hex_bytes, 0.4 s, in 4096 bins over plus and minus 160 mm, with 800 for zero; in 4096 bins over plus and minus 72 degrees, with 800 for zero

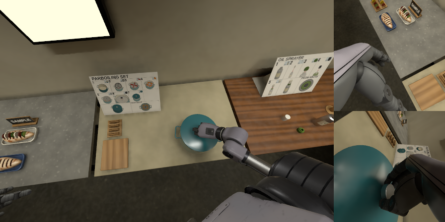R 196 759 211, -1 90 43, -100 -5 7, 30, tips 15 23 124, 22 67 125, 5 68 125, -12 43 56, -28 40 51. L -468 487 -63, 40 86 32, 90 -44 6, 96, tips 15 12 123, 26 -105 124, 5 -106 125, -16 -106 122, -40 -102 103. Base. Head -35 66. Camera 933, 0 91 41, 100 0 0

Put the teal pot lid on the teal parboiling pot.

8367F783B81A7F37F4D84800800800800800800800800800800800800800800800800800800800800800000800800800800800800800800800800800800800800800800800800800800
